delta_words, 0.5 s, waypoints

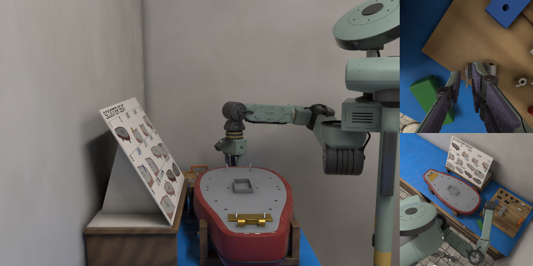R 120 399 1518, 0 100 0, -59 0 81, 16. Base. Camera 451, 0 15 99, 100 2 0

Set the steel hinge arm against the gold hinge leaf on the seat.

R down 15 tipaway 0 open 1 B500500500
